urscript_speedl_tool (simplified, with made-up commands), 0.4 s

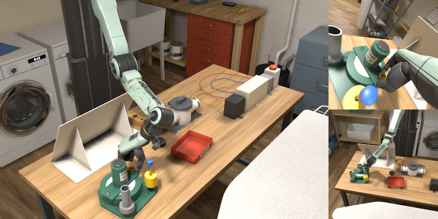R -140 894 1004, 0 100 0, -99 1 10, 14, tips 21 33 149, 20 79 151, 8 54 84, -14 50 74. Base. Camera 1819, -1 53 85, 100 1 0

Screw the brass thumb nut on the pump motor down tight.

speedl(in_tool([0.000, 0.000, 0.000, 0.00, 0.00, 0.00]), a=5)
rq_move(244)
set_thumb([-0.049, 0.024, -0.001])
set_index([0.047, -0.022, -0.001])
set_middle([0.000, 0.000, 0.000])
set_ring([0.000, 0.000, 0.000])
set_base([0.000, 0.000, 0.000])
